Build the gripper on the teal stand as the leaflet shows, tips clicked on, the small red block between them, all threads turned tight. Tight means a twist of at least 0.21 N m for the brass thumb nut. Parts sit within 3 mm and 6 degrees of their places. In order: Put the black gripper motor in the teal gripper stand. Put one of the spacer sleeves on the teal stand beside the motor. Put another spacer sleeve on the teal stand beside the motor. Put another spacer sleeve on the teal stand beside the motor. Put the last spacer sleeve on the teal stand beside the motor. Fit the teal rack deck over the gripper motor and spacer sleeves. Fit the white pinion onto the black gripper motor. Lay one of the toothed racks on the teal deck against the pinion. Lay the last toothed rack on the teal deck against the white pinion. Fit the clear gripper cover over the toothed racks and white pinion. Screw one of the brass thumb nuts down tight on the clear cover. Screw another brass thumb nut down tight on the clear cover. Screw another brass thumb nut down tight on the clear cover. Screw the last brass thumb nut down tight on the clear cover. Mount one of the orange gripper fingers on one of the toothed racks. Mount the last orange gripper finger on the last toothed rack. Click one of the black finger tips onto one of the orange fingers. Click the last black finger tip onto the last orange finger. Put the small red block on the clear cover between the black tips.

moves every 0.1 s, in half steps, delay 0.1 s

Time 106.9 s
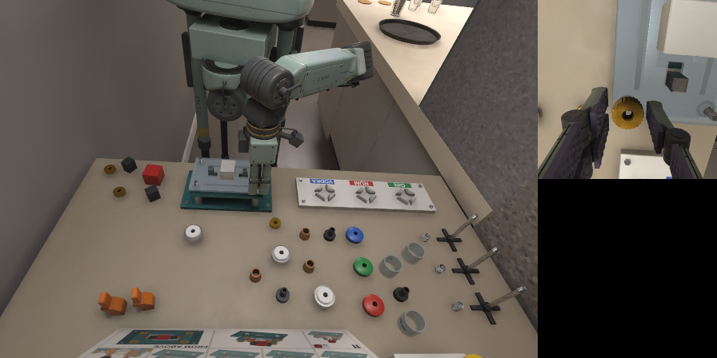C547 R506620356500600500490500600035e563575424

R500500500500460500500e500500500
hold
R499500497500498500500
R499500497500500500493
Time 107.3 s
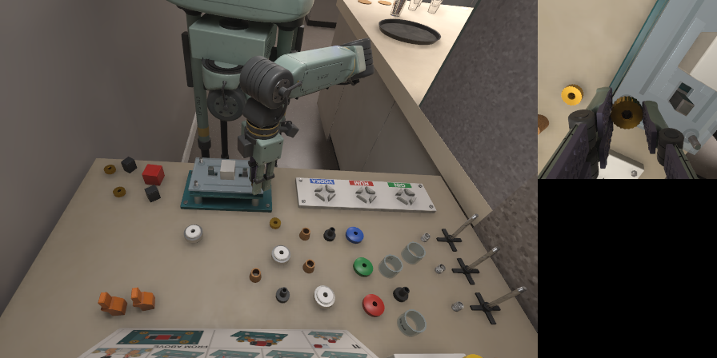C547 R506620356500600500449500586027e563574424

R499500497500500500504
hold
hold
R501500498499530502500
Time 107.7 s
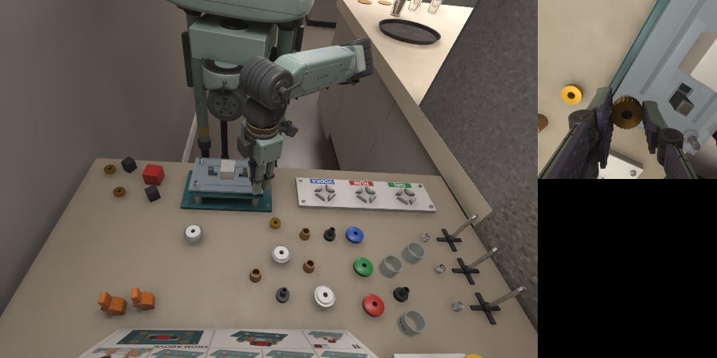C547 R506620356500600501448500586026e563574424

R500500500499560502500
R500500500500586500500e513534482
R498500499500602500500e509528482
R498500499500610500500e505514491
